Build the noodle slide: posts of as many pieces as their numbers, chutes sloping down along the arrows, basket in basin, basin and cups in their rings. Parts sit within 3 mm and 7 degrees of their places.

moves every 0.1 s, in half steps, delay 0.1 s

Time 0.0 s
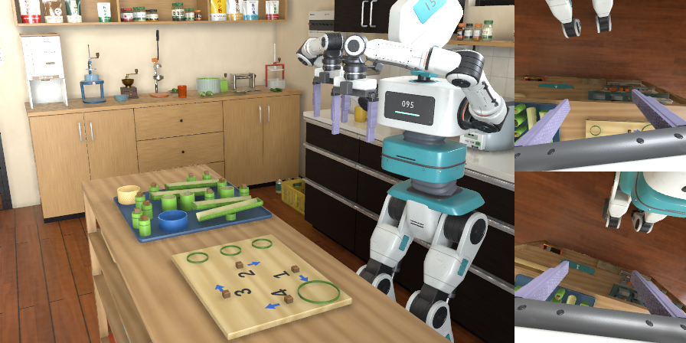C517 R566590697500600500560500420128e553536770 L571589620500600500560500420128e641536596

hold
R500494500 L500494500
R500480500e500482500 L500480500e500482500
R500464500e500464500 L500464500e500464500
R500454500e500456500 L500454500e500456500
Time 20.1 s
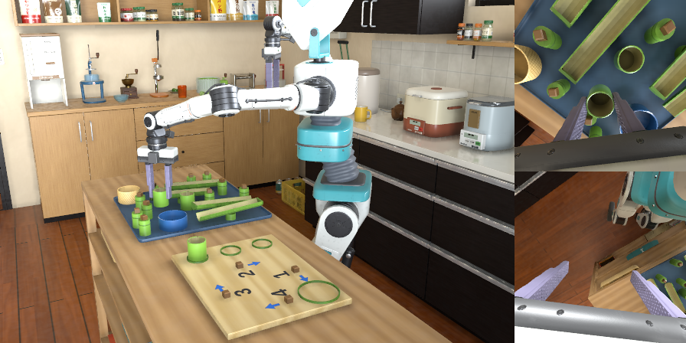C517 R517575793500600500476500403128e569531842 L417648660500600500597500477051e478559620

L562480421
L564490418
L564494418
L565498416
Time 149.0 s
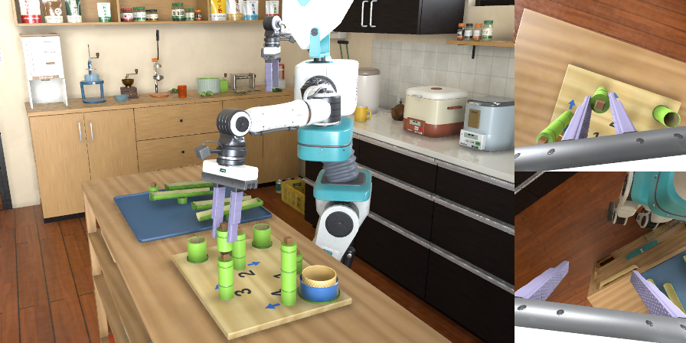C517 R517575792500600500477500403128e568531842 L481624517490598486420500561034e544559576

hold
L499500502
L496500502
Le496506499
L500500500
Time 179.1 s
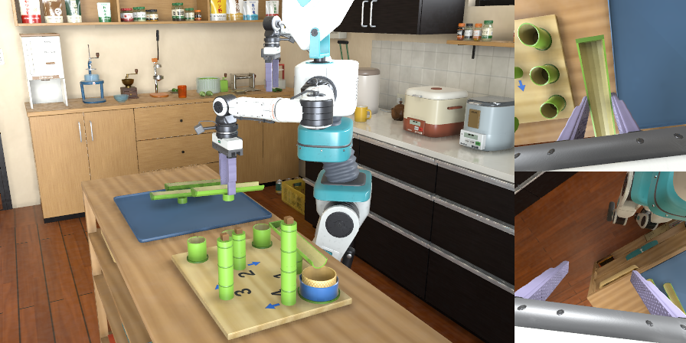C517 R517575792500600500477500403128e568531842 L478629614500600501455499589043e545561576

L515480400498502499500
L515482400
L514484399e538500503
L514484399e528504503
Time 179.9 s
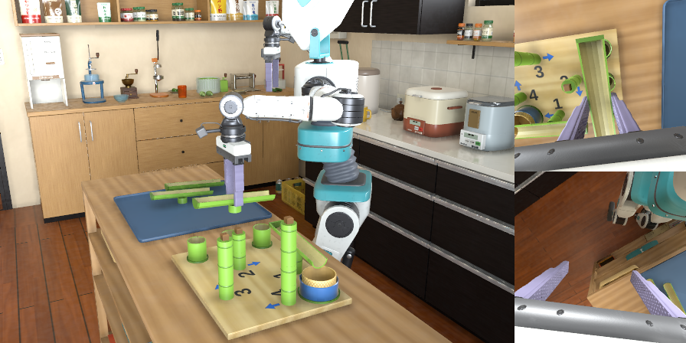C517 R517575792500600500477500403128e568531842 L485623573500600501456499590043e559560577

L509506425
L507512449
L504510474
hold
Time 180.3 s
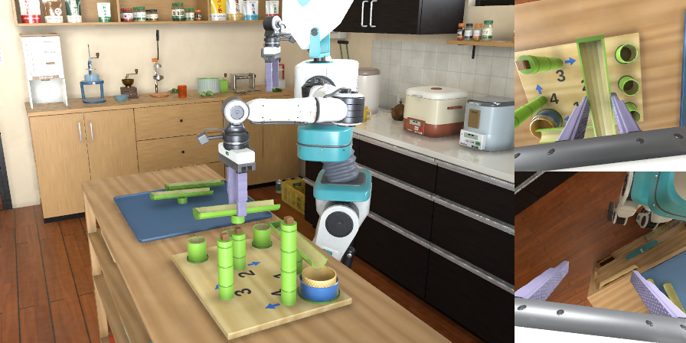C517 R517575792500600500477500403128e568531842 L487624556500600500457500590043e559559577

hold
hold
L499508502
L499516502
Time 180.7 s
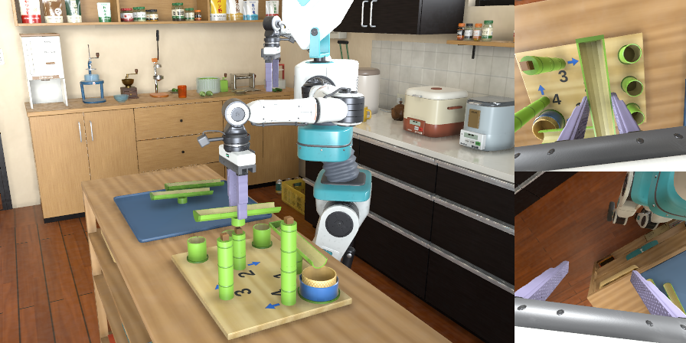C517 R517575792500600500477500403128e568531842 L487624555500600499457500590043e559559577

L499518502
L500518500
L500520500
L500520500
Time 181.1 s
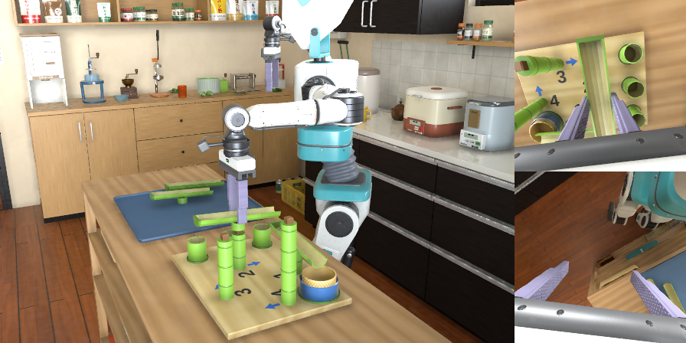C517 R517575792500600500477500403128e568531842 L487628555500600500457500590043e559559577

L500514500
hold
hold
hold
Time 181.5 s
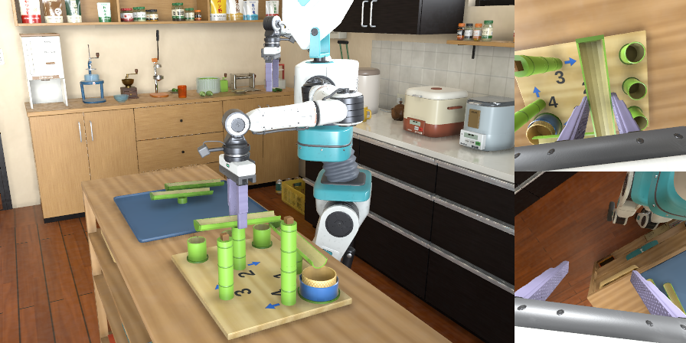C517 R517575792500600500477500403128e568531842 L487631555500600500457500590043e559559577

L500502500500500500510
L500500500
hold
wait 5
L500468500e500504500
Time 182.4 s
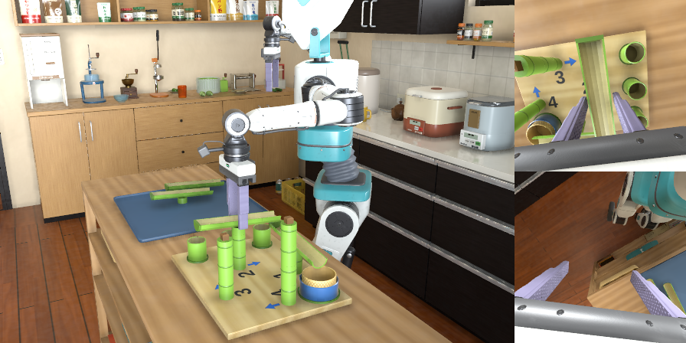C517 R517575792500600500477500403128e568531842 L487631555500600500457500590053e559559577

L497440508e500504500
L482444542499500502500e496504499
L467464577
L458486596499500502500
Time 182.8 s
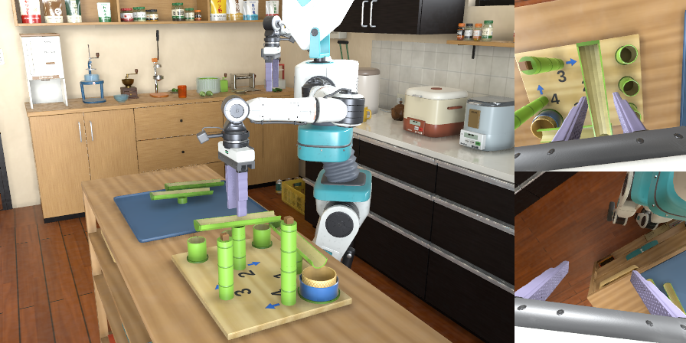C517 R517575792500600500477500403128e568531842 L486621559499600499457500590053e559560577

L457500600500500503500
L459506601500500503500
L457510600499500504500
L456512602
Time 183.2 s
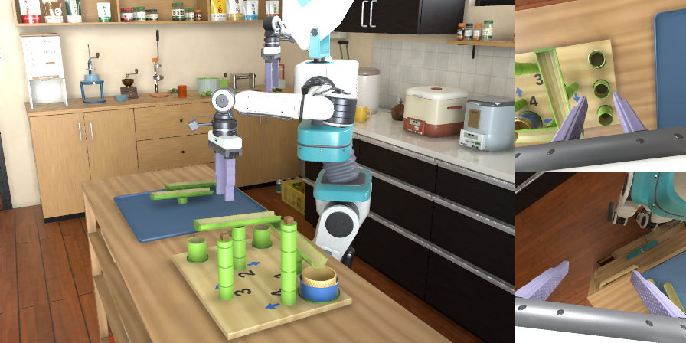C517 R517575792500600500477500403128e568531842 L476620581497600498457501590053e553559576

L456514602500500503500
L457516600499500504500
L459518598499500504500
L459518598
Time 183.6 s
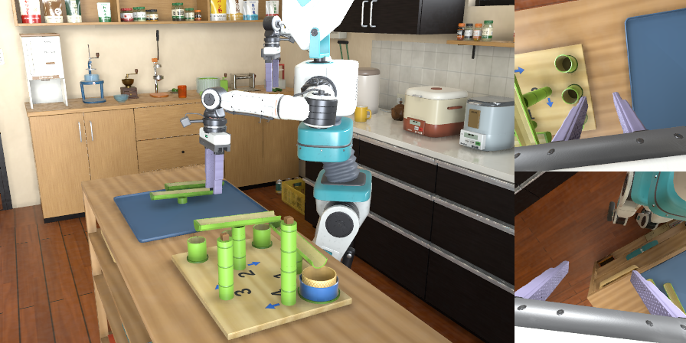C517 R517575792500600500477500403128e568531842 L467623603495600497457501590053e540560576

L456520599499500504500
L457520600
L459520598499500504500
Re498500499 L457522597499500504500e414512541
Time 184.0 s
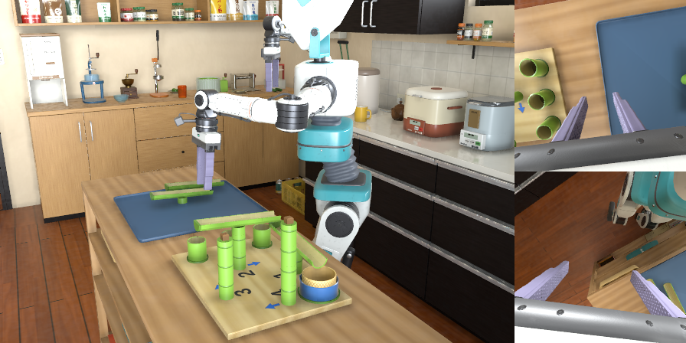C517 R517575792500600500477500403128e568531842 L457627625492600496457501590053e521564581

L459524598
L457524597499500504500
L460526597499500504500
L460528597499502504500
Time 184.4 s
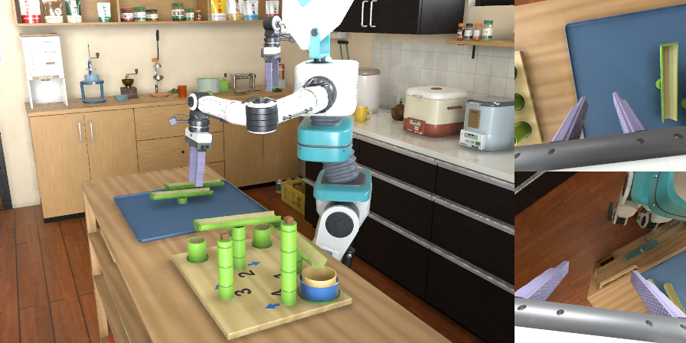C517 R517575792500600500477500403128e568531842 L448633647490599494457501590053e501567592

L459528598499502504500
L459530598499500504500
L459532594499500504500e445512579
L460536592499500504500
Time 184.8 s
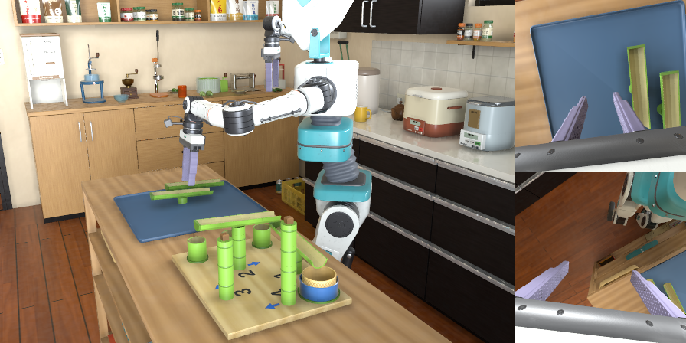C517 R517575792500600500477500403128e568531842 L438640671488599493457501590053e482572613

L462538586499500504500
L472540566499500504500
L481536543
L490522520
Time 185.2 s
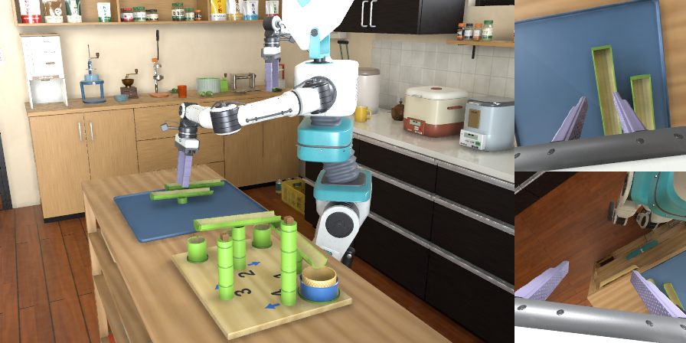C517 R517575792500600500477500403128e568531842 L431647687486599492457501590053e476575627

L496506505
L500500500
hold
L500504500
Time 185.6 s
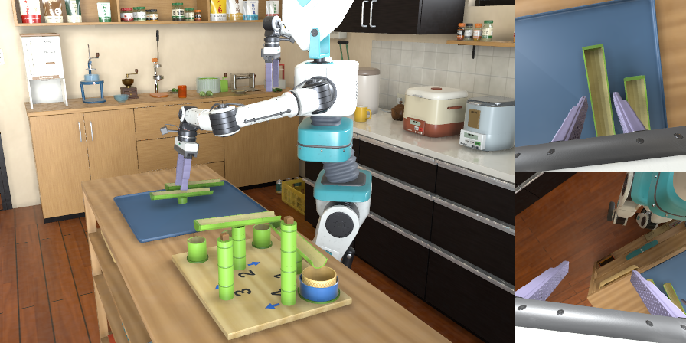C517 R517575792500600500477500403128e568531842 L430650690485599492457501590053e476577629

L500522500
L501540498
L501538498
L500524500500500500482
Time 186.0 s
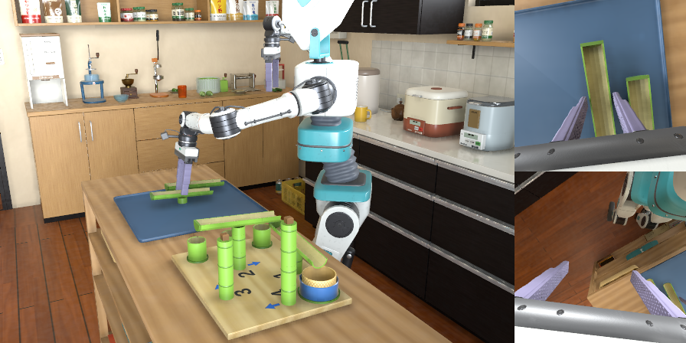C517 R517575792500600500477500403128e568531842 L430656690485599492457501590053e476579630

L500514500
L500506500
hold
hold
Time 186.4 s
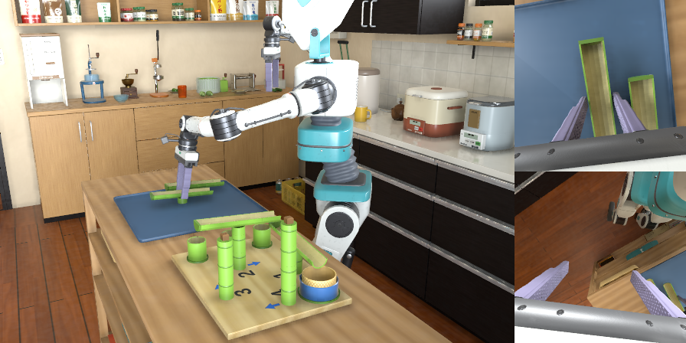C517 R517575792500600500477500403128e568531842 L430659690485599492457501590047e476581630

L500500500
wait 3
L500468500
L501436496
L506420475500490500500
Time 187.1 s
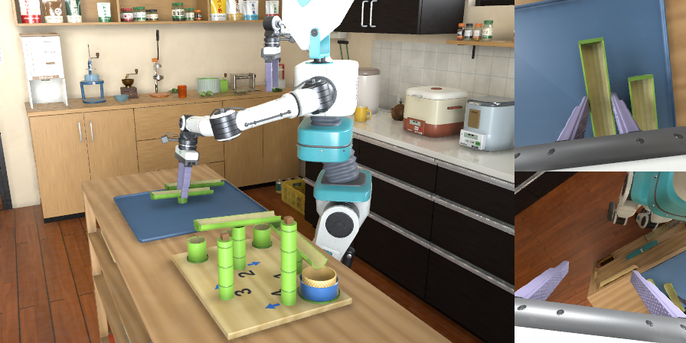C517 R517575792500600500477500403128e568531842 L430654690485599492457500590043e476578629

L515422449500482500500
L522434425500476500500
L527448408500474500500
L530458401498474499500
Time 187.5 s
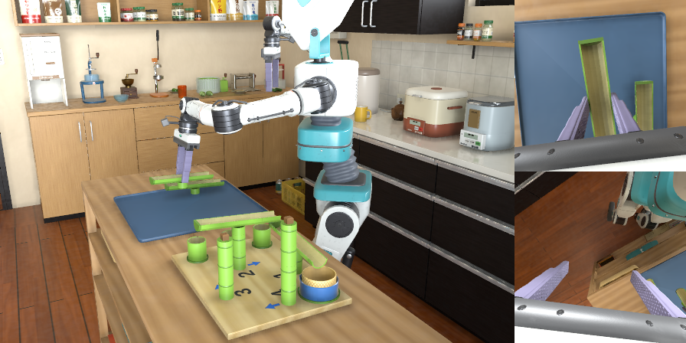C517 R517575792500600500477500403128e568532842 L433638677485598491444500583043e481571615

L529464398500472497500
L529468398500472497500
L529468398498474499500
L531470396498474499500
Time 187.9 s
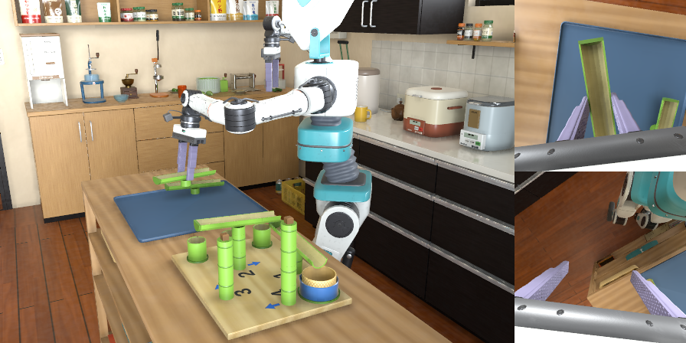C517 R517575792500600500477500403128e568532842 L439631657488599488430500572043e490569603

L529472398500472500500
L531474396500472500500
L531474396498474499500
L531474396498474499500
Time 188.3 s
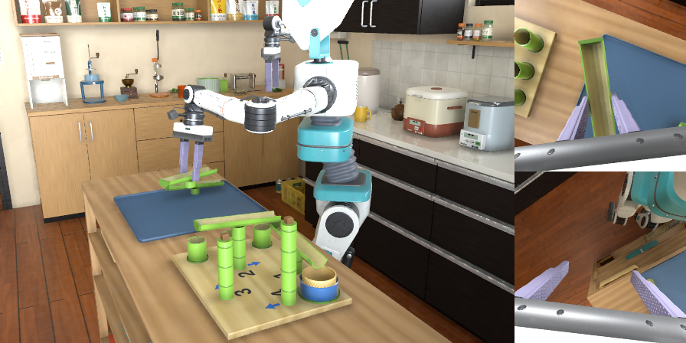C517 R517575792500600500477500403128e568532842 L446625634490599486417499556043e504566589

L529476398498474499500
L531476396498474499500
L531478396500472500500
L531478396500472500500
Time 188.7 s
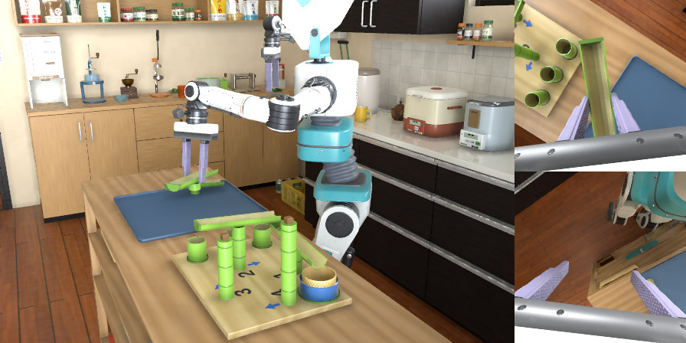C517 R517575792500600500477500403128e568532842 L453619611494599484407500538043e520563581

L531480396498474499500
L531480396498474499500
L531482396498474499500
L531482396498474499500e537502493
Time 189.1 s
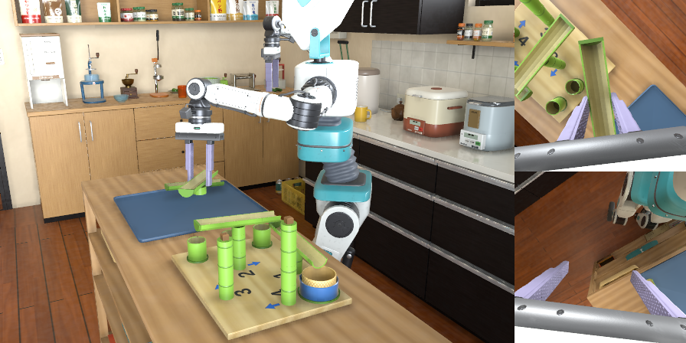C517 R517575792500600500477500403128e568532842 L460615588497599484402500518043e532561578

L531482396497472500500e530506492
L531484396499472502500
L531486396500474500500
L532488395498474499500
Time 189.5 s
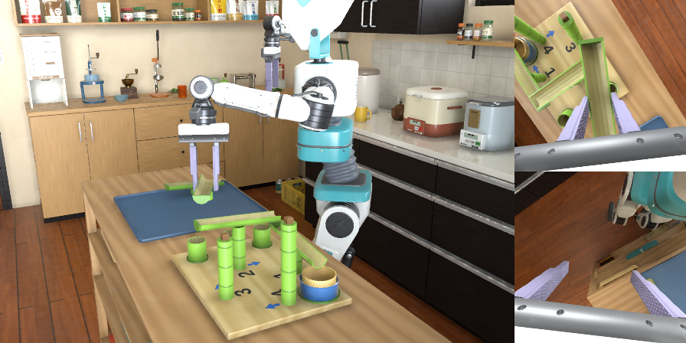C517 R517575792500600500477500403128e568532842 L468611562501599484400500494043e540561576

L532488395497474500500
L531488396497474500500
L529492395497474500500
L526498396497474500500
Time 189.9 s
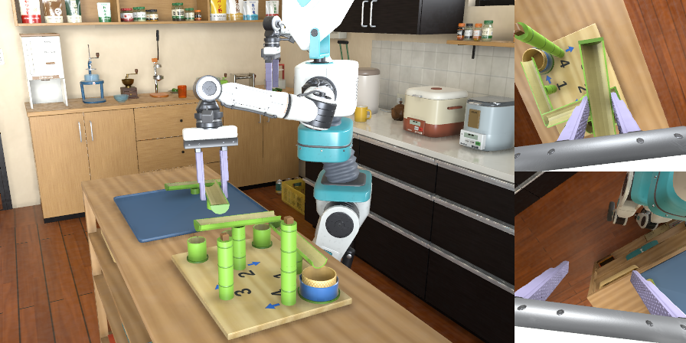C517 R517575792500600500477500403128e568532842 L475608539505599485403501474043e538561577

L527502401497474500500
L522512422497480498500
L513520448497488498500
L504514474
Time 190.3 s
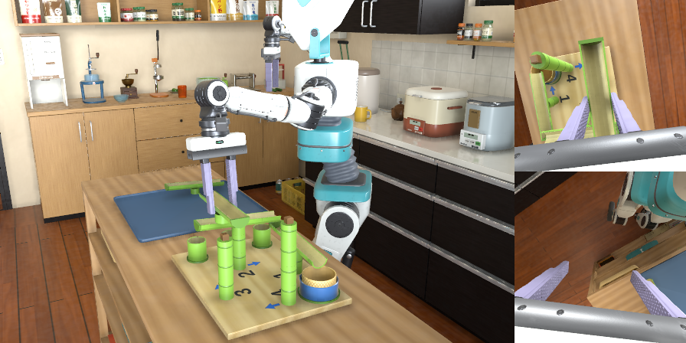C517 R517575792500600500477500403128e568532842 L481610520508599486409501458043e529561578

L500504490
L498500499497500500500
hold
hold
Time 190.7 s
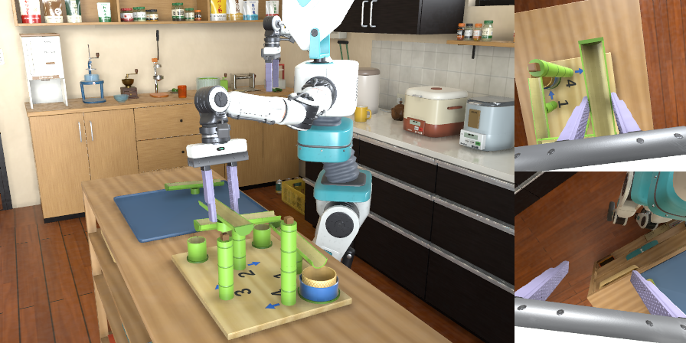C517 R517575792500600500477500403128e568532842 L481611517508599485410501457043e529561578

L500508500
L500518500
L500520500
L500518500
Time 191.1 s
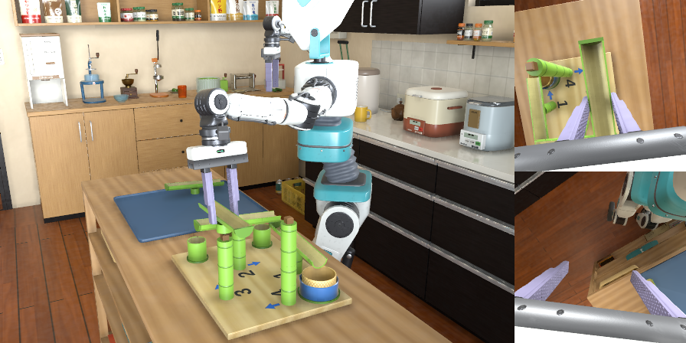C517 R517575792500600500477500403128e568532842 L481614517508598485410501457043e530561578

L500518500
L500520500
L500514500
L500504500
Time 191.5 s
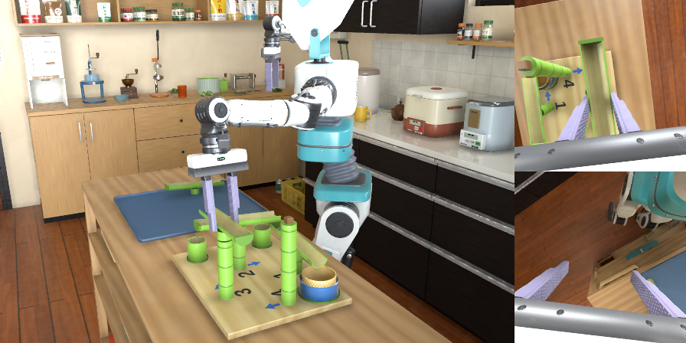C517 R517575792500600500477500403128e568532842 L481618517508598485410501457043e531561578

hold
hold
L500500500500500500510
hold
hold
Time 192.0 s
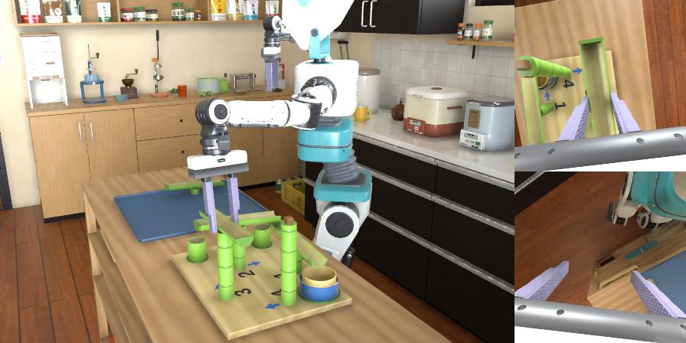C517 R517575792500600500477500403128e568532842 L481618517508598484410500457043e531561578

hold
hold
hold
L498468499
L494438505500502500500
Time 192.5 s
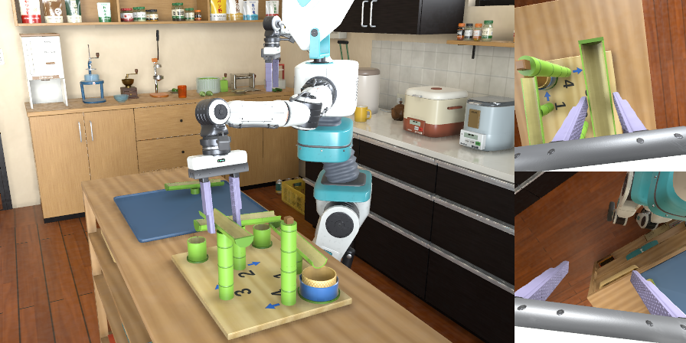C517 R517575792500600500477500403128e568532842 L481617517508598484410501457053e531561578

L468442534504510501500
L442458559506518502500
L426478575506522502500
L425492579506522502500
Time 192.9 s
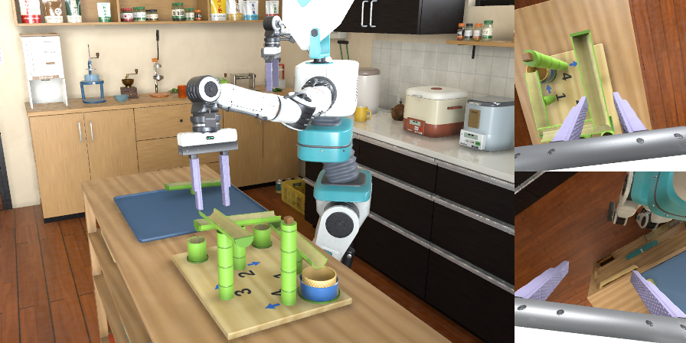C517 R517575792500600500477500403128e568532842 L472606526505599487406500466053e526561579

L429500585509522501500
L430504587509522501500
L434508588509522501500e472500512
Re502500501 L436510589509522501500e475496511
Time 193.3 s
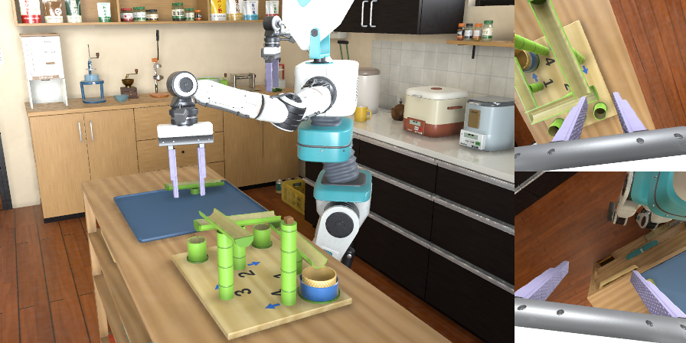C517 R517575792500600500477500403128e568531842 L455606547502600492401501484053e519562582

L439512592509522501500
L442512594507522500500
L445514596507520500500
L448516596509520501500
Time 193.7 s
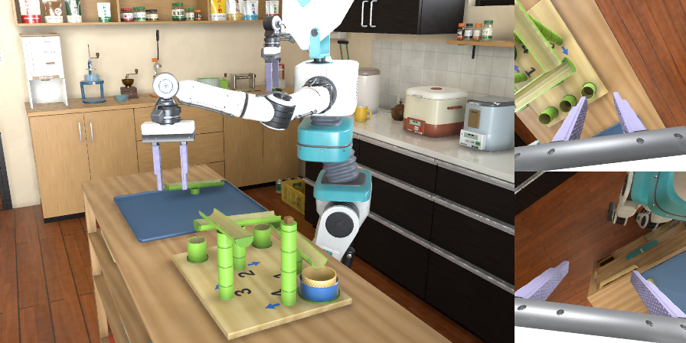C517 R517575792500600500477500403128e568531842 L443609566501600496400501499053e514562584

L453516596509522501500
L457516600508522499500
L461518602508522499500
L463520602508522499500
